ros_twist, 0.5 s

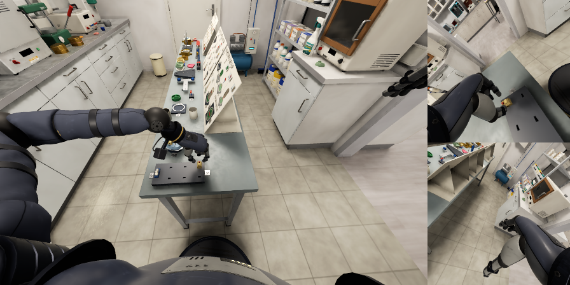R 416 -375 348, 0 0 -100, 100 0 0, 96, tips 15 -12 123, 21 106 124, 4 106 125, -13 107 122, -28 104 102. L 422 97 62, 0 0 -100, -17 99 0, 13, tips 15 -27 124, 15 -67 126, 7 -43 74, -10 -40 66, -21 -39 59. Base. Head 6 50. Camera 127 8 527, 64 7 -77, 10 -99 0

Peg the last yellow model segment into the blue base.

right_twist: {linear: {x: 0.000, y: 0.000, z: 0.000}, angular: {x: 0.00, y: 0.00, z: 0.00}}
right_gripper: {position: 0.096}
right_thumb: {thumb_x: 0.000, thumb_y: 0.000, thumb_z: 0.000}
right_index: {index_x: 0.000, index_y: 0.000, index_z: 0.000}
right_middle: {middle_x: 0.000, middle_y: 0.000, middle_z: 0.000}
right_ring: {ring_x: 0.000, ring_y: 0.000, ring_z: 0.000}
right_little: {little_x: 0.000, little_y: 0.000, little_z: 0.000}
left_twist: {linear: {x: -0.001, y: 0.000, z: -0.048}, angular: {x: 0.00, y: 0.00, z: 0.00}}
left_gripper: {position: 0.007}
left_thumb: {thumb_x: 0.000, thumb_y: -0.007, thumb_z: 0.000}
left_index: {index_x: 0.002, index_y: 0.012, index_z: -0.002}
left_middle: {middle_x: 0.000, middle_y: 0.000, middle_z: 0.000}
left_ring: {ring_x: 0.000, ring_y: 0.000, ring_z: 0.000}
left_little: {little_x: 0.000, little_y: 0.000, little_z: 0.000}
cmd_vel: {linear: {x: 0.000, y: 0.000}, angular: {z: 0.000}}
head: {pan: 0.00, tilt: 0.00}
